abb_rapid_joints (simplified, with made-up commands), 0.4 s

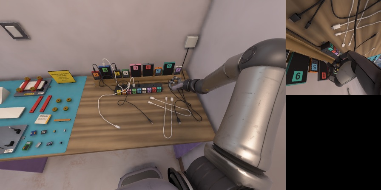R joints 135 35 -18 102 91 -45 75, 555 -310 985, 99 11 -6, -12 63 -77, 0, tips 14 31 90, 16 46 91, 6 38 53, -8 37 46. Torso joints 819. Base. Head -15 53. Camera 122 -21 1483, 58 -15 -80, -26 -97 0
MoveAbsJ [134.8,34.6,-17.5,101.9,90.6,-45.4,75.3], v10, fine, tool0;
g_MoveTo 0.0;
Set_thumb [14.5,31.3,89.6];
Set_index [15.6,46.3,91.2];
Set_middle [5.5,37.5,52.8];
Set_ring [-8.3,36.6,46.5];
Set_torso [818.7];
Set_base [0.0,0.0,0.0];
Set_head [-15.0,53.0];

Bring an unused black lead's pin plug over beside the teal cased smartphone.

MoveAbsJ [125.0,39.1,-10.7,78.4,92.3,-50.7,126.2], v300, fine, tool0;
g_MoveTo 0.6;
Set_thumb [16.0,44.0,82.8];
Set_index [18.5,33.3,83.4];
Set_middle [5.5,38.5,51.8];
Set_ring [-8.3,36.6,46.4];
